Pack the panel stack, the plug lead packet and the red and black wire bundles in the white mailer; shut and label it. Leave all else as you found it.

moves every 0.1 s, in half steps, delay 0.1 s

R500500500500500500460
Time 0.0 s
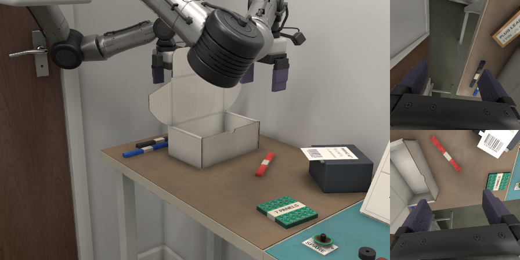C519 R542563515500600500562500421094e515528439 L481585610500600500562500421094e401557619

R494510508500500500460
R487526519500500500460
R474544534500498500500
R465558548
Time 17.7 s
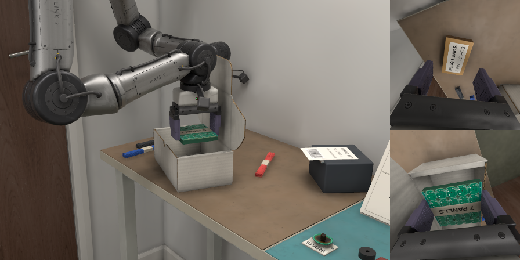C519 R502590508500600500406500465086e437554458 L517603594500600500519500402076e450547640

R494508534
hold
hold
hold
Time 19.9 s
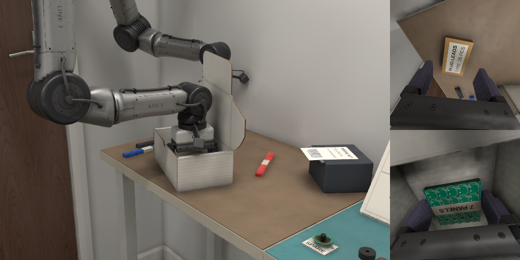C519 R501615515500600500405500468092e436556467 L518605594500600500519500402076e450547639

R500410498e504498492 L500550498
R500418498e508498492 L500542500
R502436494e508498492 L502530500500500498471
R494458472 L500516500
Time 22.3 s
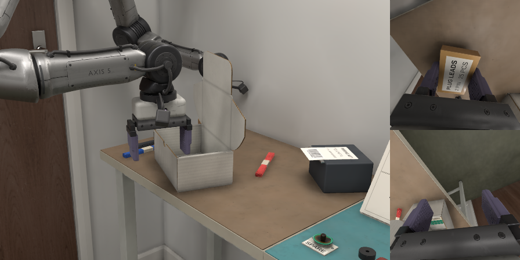C519 R485584461501600500405500468092e412533424 L516611593500600501515501401053e449548638

L415456447500536500500
L412454441498540502500e475494516
L416454437498540502500e484498507
L424454428500540500500
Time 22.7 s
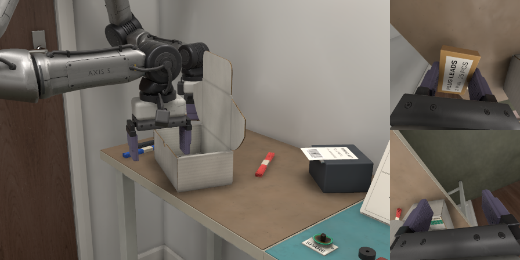C519 R485584461500600500405500468092e412533424 L499601583500600500491500400053e443547641

L435456418500540500500
L455460411500540502500
L475466409500540502500
L493474412500540500500
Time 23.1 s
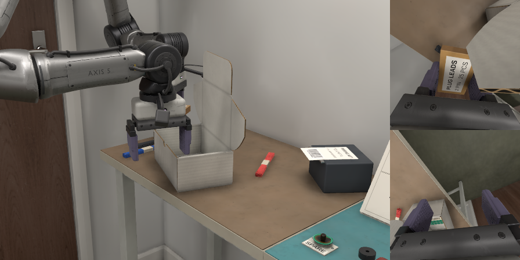C519 R485584461500600500405500468092e412533424 L486592567500600500463500407053e443549637

L503482418500540500500
L513488423500540500500
L520488425498540500500
L524488426498540502500
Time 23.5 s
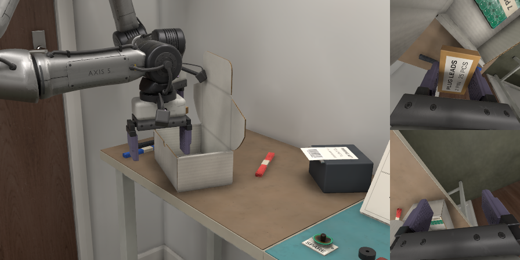C519 R485584461500600499405500468092e412533424 L485588550500600501438501422053e452553624

L526490426500540502500
L530490424500540500500
L531490420498538500500
L533496418498538500500
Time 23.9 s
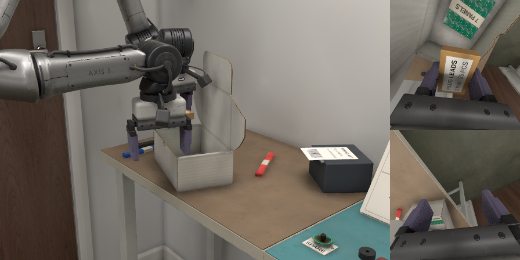C519 R485584461501600499405500468092e412533424 L491586534500600500418500443053e464552610

L531508422500536500500
L525524442500528500500
L514536465498516498500
L503528488
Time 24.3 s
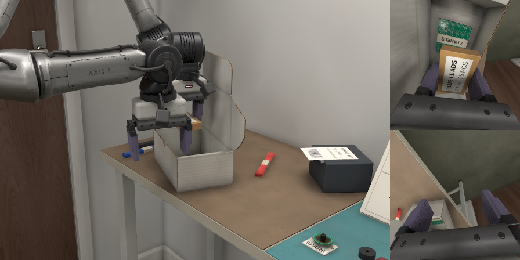C519 R485584460501600499405500468092e412533424 L497588519499600500406500465053e474550597

L500512498500502500500
hold
L502498500500500500500
hold
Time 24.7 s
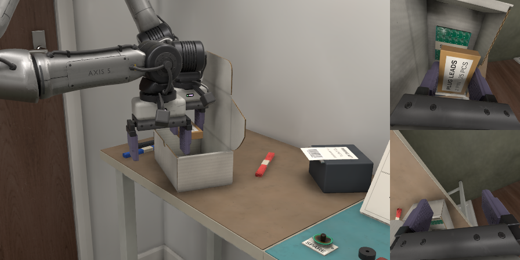C519 R485584461501600500405500468092e412533424 L497591517500600500405500468053e474549595

hold
L498522502
L498546500500502500500
L498566500
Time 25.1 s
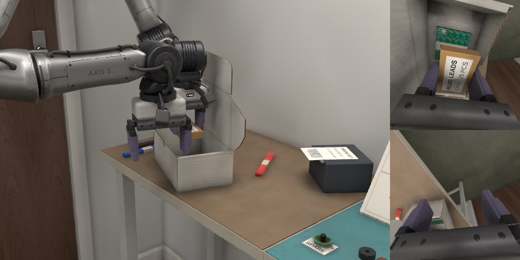C519 R485584461501600500405500468092e412533424 L497592517500600500405500467053e474550595

L500572500
L500568500
L498558500
L500542500
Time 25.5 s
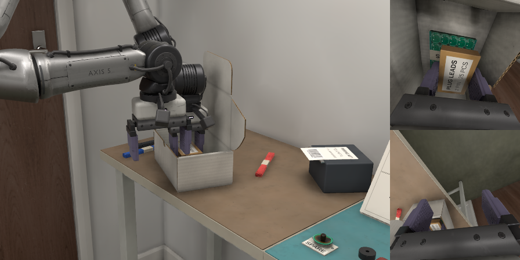C519 R485584461501600500405500468092e412533424 L497607517500600500405500468053e471551594

L500528500500500500511
L500514500
L500504500
hold
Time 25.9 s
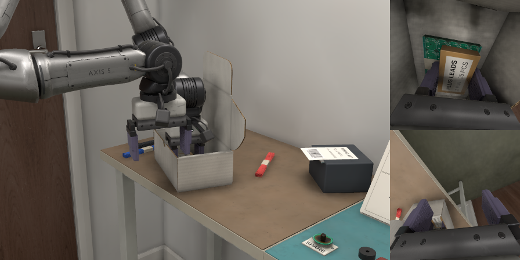C519 R485584461501600500405500468092e412533424 L497613517500600500405500468053e470551593

hold
hold
hold
hold
L500476500e508496508
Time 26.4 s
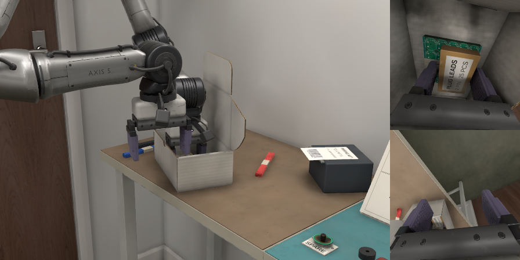C519 R485584461501600500405500468092e412533424 L497613517500600500405500468064e470551593

L500448500e513494513
L502420500e515494515
L500406500e517494513
L500394500
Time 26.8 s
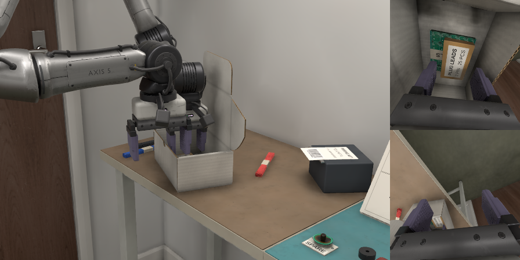C519 R485584461501600500405500468092e412533424 L497601517500600500405500468064e472550595

L500392500
L500392500
L500398498
L500416498
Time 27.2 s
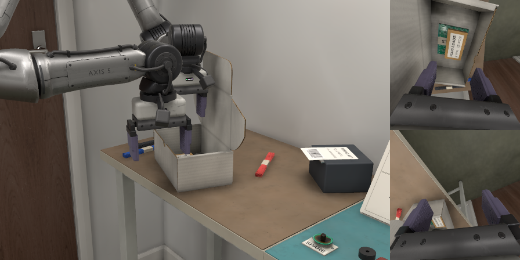C519 R485584461501600500405500468092e412533424 L497579517500600500405500468064e476548596

L500438498e526486492
L500466500e522488499
hold
L500500500500500500500
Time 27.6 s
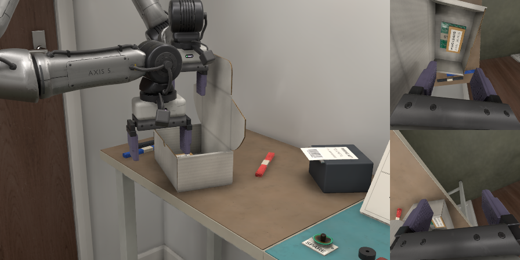C519 R485584461501600500405500468092e412533424 L497568517500600500405500468064e481546594

L498500500
hold
B499499499
B492494493
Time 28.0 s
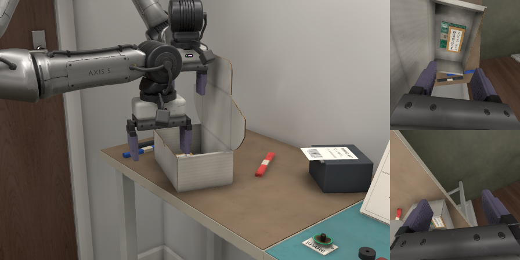C519 R485584461501600500405500468092e412533424 L497568517500600500405500468064e481546594

B480485482
B468475471
B461469464
B462469464
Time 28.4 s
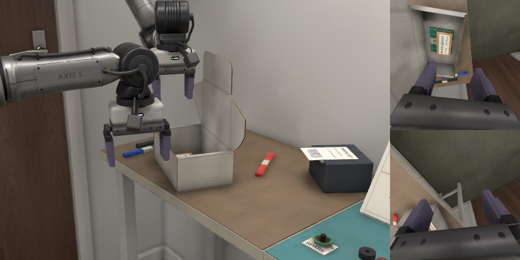C519 R472584450500600500404500473092e400533419 L487568506500600500403500474064e477546586

B470474471
B483484483
hold
hold
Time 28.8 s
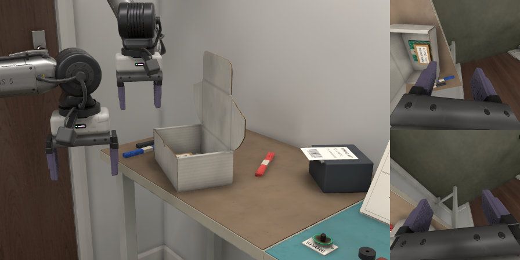C519 R453584437500600499402500480092e377533411 L472568491500600500402500481064e468546571

hold
hold
hold
hold
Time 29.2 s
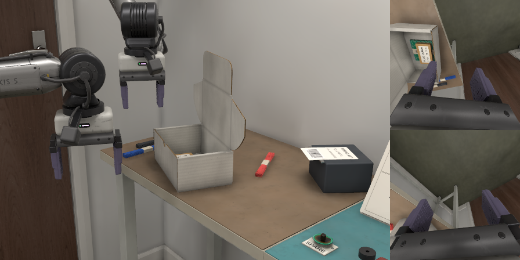C519 R455584438500600500402500480092e378533411 L474568493500600500402500481064e468546571

hold
hold
hold
R500504500 L500504500
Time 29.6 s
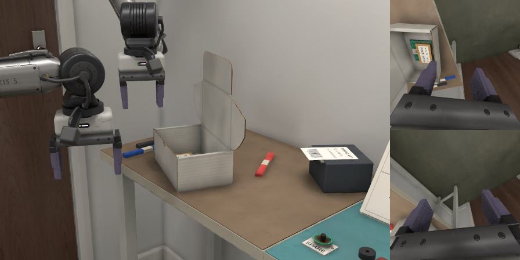C519 R455584438500600500402500480092e378533411 L474568493500600500402500481064e468546571

R500518500e500518500 L500518500e500518500
R500536500e500536500 L500536500e500536500
R500548500e500548500 L500548502e500548500
R500548500e500546500 L500548500e500546500
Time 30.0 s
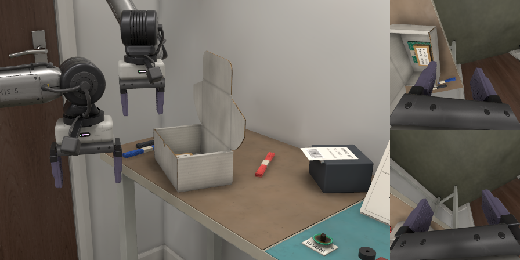C519 R455589438500600500402500480092e378536411 L474573493500600500402500481064e468549571

R500542500e500544500 L500542500e500544500
R500528500e500534498 L500528500e502534498
hold
hold
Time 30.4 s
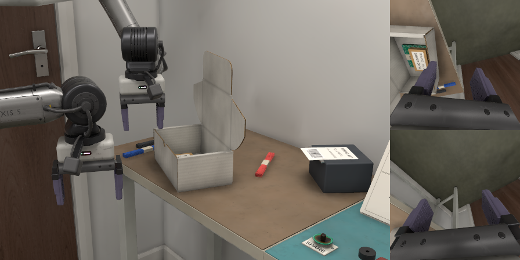C519 R455597438500600500402500480092e378545411 L474581493500600500402500481064e468558571

hold
hold
hold
L516484505500502500471e532482506
L537462510500504500500e567460512
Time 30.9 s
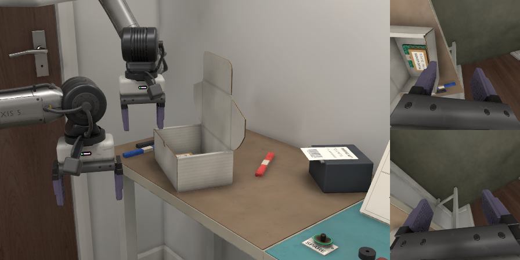C519 R455597438500600500402500480092e378546411 L474581493500600500402500481064e468558571

L561440512500506500500e597436514
L573430510500508500500e609416514
L583428507500510500500e611400513
L588434501500512500500e603390512
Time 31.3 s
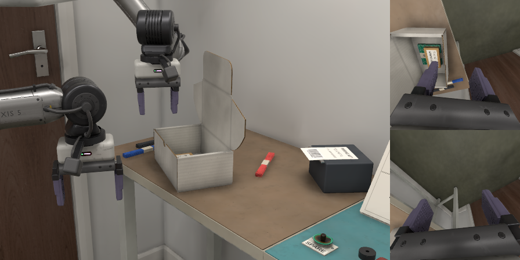C519 R455597438501600500402500480092e378546411 L484570495500600500401500485055e485547574

L596450494500514502500e591386507
L601466488500516500500e570398500
L605484482500518500500e543428487
L607500478500520500500
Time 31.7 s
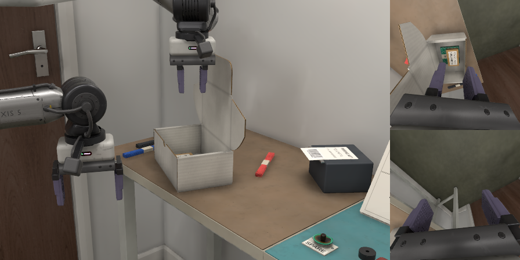C519 R455597438501600500402500480092e378545411 L504559494500600500400500495035e504524575

L605516478500522500500
L603526484498522500500
L598538502498522500500
L588550525500522498500
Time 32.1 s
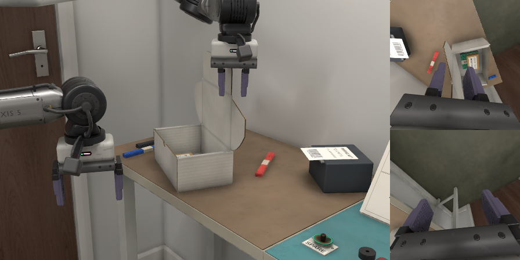C519 R455597438500600499402500480092e378546411 L525561489499600500400499510035e507517569

L567562550500520498500e493518520
L546570565500516498500
L531578576500512500500
L525578577500512498500
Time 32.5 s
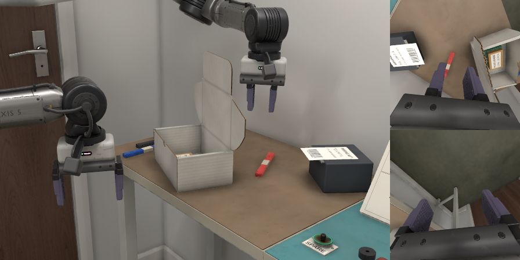C519 R455597438501600499402500480092e378545411 L540573498499600500403499523035e507519572

L523580577500510500500
L519580577500510500500
L517580577500510500500
L514576571500510498500
